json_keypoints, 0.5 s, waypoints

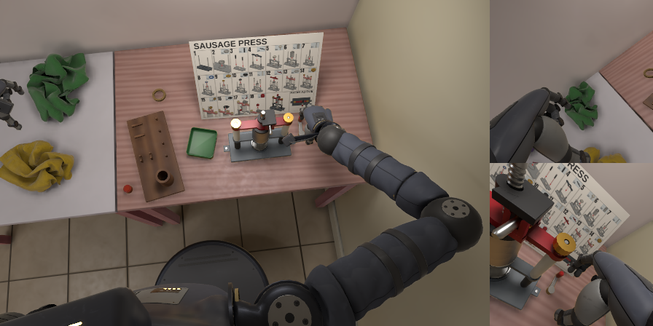R 521 -398 902, 1 0 -100, 100 -2 1, 65, tips 15 7 124, 24 87 125, 7 87 125, -10 41 66, -21 39 59. L 599 360 1072, 0 0 -100, -100 0 0, 56, tips 15 2 124, 15 -95 125, 6 -43 74, -10 -40 66, -21 -39 60. Base. Camera 169 -174 1869, 27 -3 -96, -11 -99 0
{"right": {"points": [520.2, -397.2, 1022.1, 478.8, -396.5, 901.8, 563.7, -398.5, 902.5], "thumb": [15.5, 6.5, 124.0], "index": [23.8, 86.5, 125.2], "middle": [6.8, 86.5, 124.6], "ring": [-9.9, 40.8, 65.7], "little": [-21.0, 39.2, 59.4]}, "left": {"points": [599.6, 360.0, 1191.7, 561.3, 360.0, 1071.9, 636.9, 360.0, 1071.6], "thumb": [14.8, 1.5, 124.3], "index": [15.2, -94.7, 125.4], "middle": [6.3, -43.5, 74.1], "ring": [-9.8, -40.1, 65.8], "little": [-21.1, -39.5, 59.6]}, "base": [0.0, 0.0, 0.000]}

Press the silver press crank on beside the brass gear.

{"right": {"points": [540.1, -401.5, 975.6, 504.6, -424.4, 855.5, 576.6, -379.3, 855.7], "thumb": [16.0, 6.3, 123.9], "index": [23.7, 86.5, 125.2], "middle": [6.6, 86.9, 124.5], "ring": [-9.9, 40.7, 65.4], "little": [-20.7, 39.2, 59.5]}, "left": {"points": [599.8, 360.1, 1191.6, 561.6, 360.1, 1071.7, 637.0, 360.1, 1071.4], "thumb": [14.7, 1.5, 124.3], "index": [15.2, -94.9, 125.4], "middle": [6.3, -43.7, 73.6], "ring": [-9.9, -40.1, 65.8], "little": [-20.8, -39.5, 59.6]}}
